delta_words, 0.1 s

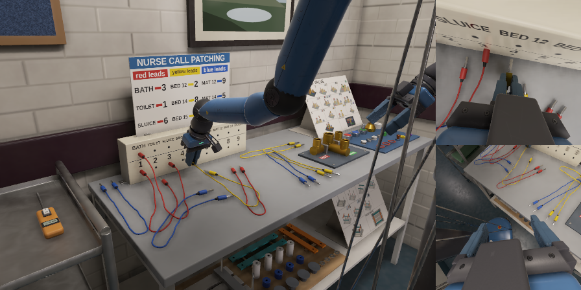R 443 227 790, -68 73 4, 5 0 100, 94. L -96 432 1008, -25 91 32, 79 0 61, 13. Base. Camera 1269, 0 35 94, 100 0 0

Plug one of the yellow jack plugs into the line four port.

R right 1 near 1 L down 7 near 1 tipaway 0 close 12 B500500500
